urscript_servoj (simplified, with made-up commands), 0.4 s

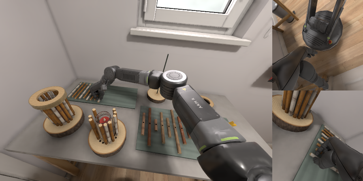R joints 99 19 -99 62 109 -47 -26, 646 -23 808, 0 0 -100, 48 88 0, 0, tips 15 37 124, 16 58 125, 7 43 74, -10 40 65, -21 39 59. L joints 12 62 -43 138 51 -85 -54, 220 263 639, 16 45 -88, 38 79 48, 96, tips 15 12 123, 21 -106 124, 4 -106 125, -13 -107 122, -28 -104 102. Torso joints 180. Base. Head -24 32. Camera 159 -35 1270, 67 -35 -65, -40 -91 7
right: servoj([1.7298, 0.3313, -1.7251, 1.0789, 1.9051, -0.8252, -0.4470])
right: rq_move(255)
right: set_thumb([0.015, 0.037, 0.124])
right: set_index([0.016, 0.058, 0.125])
right: set_middle([0.007, 0.043, 0.074])
right: set_ring([-0.010, 0.040, 0.065])
right: set_little([-0.021, 0.039, 0.059])
left: servoj([0.2092, 1.0801, -0.7475, 2.4031, 0.8831, -1.4858, -0.9437])
left: rq_move(0)
left: set_thumb([0.015, 0.012, 0.123])
left: set_index([0.021, -0.106, 0.124])
left: set_middle([0.004, -0.106, 0.125])
left: set_ring([-0.013, -0.107, 0.122])
left: set_little([-0.028, -0.104, 0.102])
set_torso([0.180])
set_base([0.000, 0.000, 0.0000])
set_head([-0.4231, 0.5577])

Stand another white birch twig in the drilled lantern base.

right: servoj([1.7434, 0.3504, -1.7453, 1.1602, 1.8690, -0.7972, -0.3722])
right: set_thumb([0.015, 0.039, 0.123])
right: set_index([0.017, 0.055, 0.124])
right: set_middle([0.007, 0.043, 0.070])
right: set_ring([-0.010, 0.041, 0.062])
right: set_little([-0.021, 0.040, 0.056])
set_base([0.000, 0.000, -0.0001])
